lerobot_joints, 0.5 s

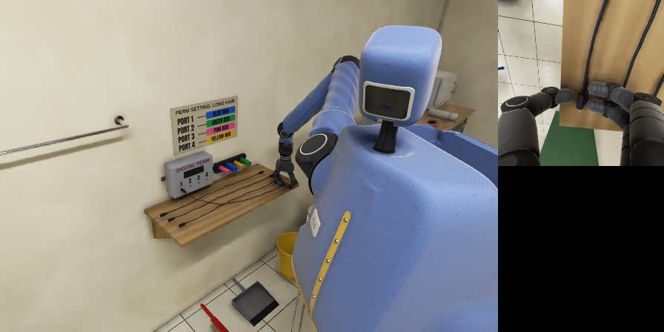R joints 53 127 -112 100 -38 7 116, -43 -956 883, -8 -7 -99, 63 -77 1, 20, tips 0 -22 159, 15 20 159, -15 21 160. Torso joints 791. Base. Camera 418 520 1778, -15 -88 -45, -99 15 3
{"j1.pos": 53.1, "j2.pos": 126.9, "j3.pos": -111.6, "j4.pos": 100.0, "j5.pos": -37.7, "j6.pos": 7.2, "j7.pos": 115.6, "grip.pos": 13, "thumb_x.pos": 0.0, "thumb_y.pos": -22.4, "thumb_z.pos": 158.8, "index_x.pos": 15.2, "index_y.pos": 20.2, "index_z.pos": 159.4, "middle_x.pos": -15.2, "middle_y.pos": 20.7, "middle_z.pos": 159.9, "t1.pos": 791.1, "forward.pos": 0.0, "left.pos": 0.0, "turn_left.pos": 0.0}

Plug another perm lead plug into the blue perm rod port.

{"j1.pos": 53.0, "j2.pos": 126.9, "j3.pos": -111.7, "j4.pos": 99.7, "j5.pos": -37.6, "j6.pos": 7.3, "j7.pos": 115.4, "grip.pos": 14, "thumb_x.pos": 0.0, "thumb_y.pos": -22.4, "thumb_z.pos": 158.9, "index_x.pos": 15.2, "index_y.pos": 21.2, "index_z.pos": 160.6, "middle_x.pos": -15.2, "middle_y.pos": 21.2, "middle_z.pos": 159.5, "t1.pos": 791.0, "forward.pos": 0.0, "left.pos": 0.0, "turn_left.pos": 0.0}
